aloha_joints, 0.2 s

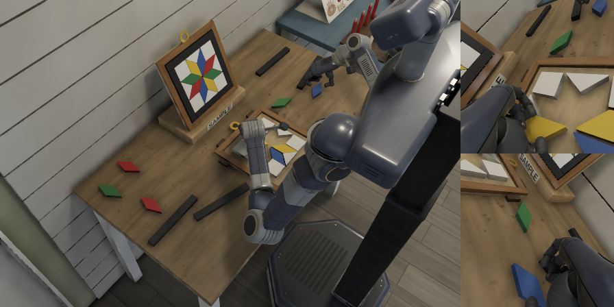R joints 91 16 -56 98 48 -90 -62, 390 -351 35, 0 1 -100, 82 57 0, 31, tips 16 15 109, 16 78 108, 6 44 74, -10 40 65, -21 39 59. L joints 52 31 -93 100 36 -59 3, 418 18 27, -7 -10 -99, -72 69 -1, 20, tips 17 -22 107, 17 -70 108, 6 -45 64, -10 -43 57, -22 -41 52. Torso joints 629. Base. Camera -108 822 1243, 37 -46 -80, -78 -62 0
[0.908, 0.548, -1.617, 1.754, 0.636, -1.038, 0.060, 0.21, 0.017, -0.022, 0.107, 0.017, -0.070, 0.108, 0.006, -0.045, 0.064, -0.010, -0.043, 0.057, -0.022, -0.041, 0.052, 1.588, 0.278, -0.973, 1.709, 0.831, -1.573, -1.073, 0.32, 0.016, 0.015, 0.109, 0.016, 0.078, 0.108, 0.006, 0.044, 0.074, -0.010, 0.040, 0.065, -0.021, 0.039, 0.059, 0.629, 0.000, 0.000, 0.000]

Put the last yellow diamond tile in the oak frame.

[0.904, 0.548, -1.615, 1.737, 0.640, -1.025, 0.051, 0.06, 0.016, -0.025, 0.105, 0.018, -0.065, 0.107, 0.006, -0.045, 0.064, -0.010, -0.043, 0.057, -0.022, -0.041, 0.052, 1.590, 0.273, -0.975, 1.704, 0.818, -1.564, -1.083, 0.29, 0.016, 0.017, 0.108, 0.016, 0.075, 0.107, 0.006, 0.044, 0.073, -0.010, 0.040, 0.066, -0.021, 0.039, 0.059, 0.629, 0.000, 0.000, 0.000]
